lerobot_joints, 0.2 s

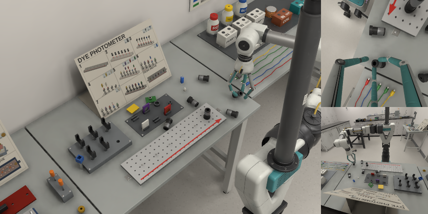R joints 102 77 -99 98 -88 90 -155, 467 -413 46, -8 1 -100, 99 -7 -8, 31, tips 0 -27 200, 18 9 200, -17 9 199. Torso joints 268. Base. Camera -278 705 1406, 51 -43 -75, -65 -76 0
{"j1.pos": 101.7, "j2.pos": 77.0, "j3.pos": -99.2, "j4.pos": 98.4, "j5.pos": -87.8, "j6.pos": 90.1, "j7.pos": -154.6, "grip.pos": 18, "thumb_x.pos": 0.0, "thumb_y.pos": -27.3, "thumb_z.pos": 199.6, "index_x.pos": 17.7, "index_y.pos": 9.4, "index_z.pos": 199.7, "middle_x.pos": -16.7, "middle_y.pos": 8.7, "middle_z.pos": 199.2, "t1.pos": 268.2, "forward.pos": 0.0, "left.pos": 0.0, "turn_left.pos": 0.0}

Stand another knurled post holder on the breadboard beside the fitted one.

{"j1.pos": 100.1, "j2.pos": 65.8, "j3.pos": -100.6, "j4.pos": 81.4, "j5.pos": -81.7, "j6.pos": 100.7, "j7.pos": -160.3, "grip.pos": 16, "thumb_x.pos": 0.0, "thumb_y.pos": -27.2, "thumb_z.pos": 199.7, "index_x.pos": 14.6, "index_y.pos": 8.9, "index_z.pos": 199.1, "middle_x.pos": -13.8, "middle_y.pos": 8.1, "middle_z.pos": 198.4, "t1.pos": 268.1, "forward.pos": -0.1, "left.pos": 0.0, "turn_left.pos": 0.0}
